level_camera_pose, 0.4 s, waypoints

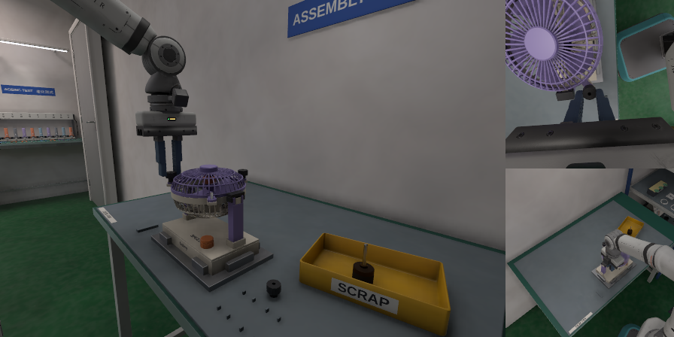R -177 107 524, 0 100 0, -77 -1 -64, 20. Base. Camera 275, 0 19 98, 100 -1 0
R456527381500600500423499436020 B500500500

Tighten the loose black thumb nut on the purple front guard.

R455527381500600499448500414035
